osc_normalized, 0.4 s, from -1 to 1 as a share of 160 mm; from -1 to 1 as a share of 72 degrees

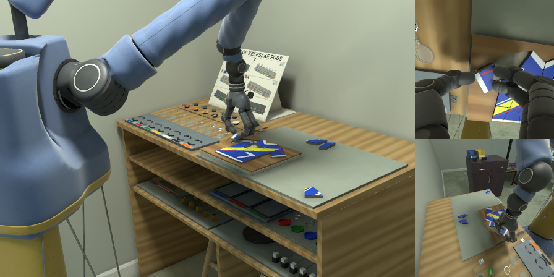R 645 -431 909, -1 0 -100, -44 -90 0, 30, tips 0 -28 159, 15 24 160, -15 24 161. Base. Camera -1140 -1144 1579, 85 40 -33, 41 -91 -7

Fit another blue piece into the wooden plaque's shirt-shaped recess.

[-0.001, 0.000, -0.049, 0.000, 0.001, -0.007, 0.81, 0.000, 0.000, 0.000, 0.000, 0.000, 0.000, 0.000, 0.000, 0.000, 0.000, 0.000, 0.000]
